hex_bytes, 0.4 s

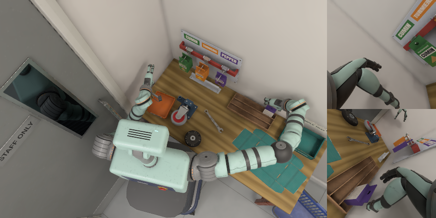R 394 1411 502, 10 98 16, -81 -1 58, 66, tips 13 0 104, 18 79 106, 3 79 106. L -251 1283 678, 6 76 64, -7 65 -76, 81, tips 13 10 103, 18 -89 104, 3 -90 105. Base. Camera 2406, -14 93 34, 99 15 0

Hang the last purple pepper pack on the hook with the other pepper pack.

7E17E18197FD7F57FD2D78008008008008008008008008007FC8027FC800800800000800800800800800800800800800800800800
